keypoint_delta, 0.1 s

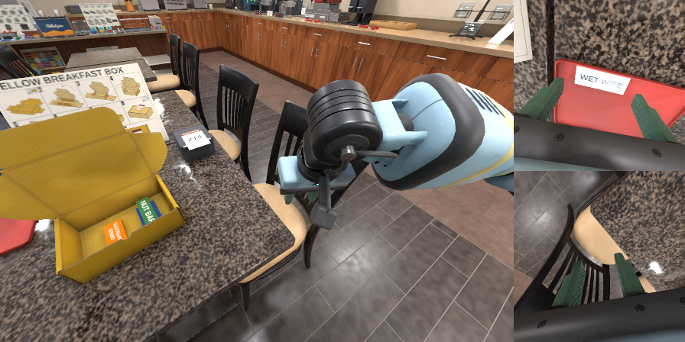R 90 309 242, -2 97 26, -99 1 -11, 40. L -666 390 350, -17 98 -6, 53 4 -85, 92. Base. Head 0 44. Camera 1219, 0 69 72, 100 0 0

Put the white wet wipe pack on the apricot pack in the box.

R500500500 L488511493521502488501502519 B500500500
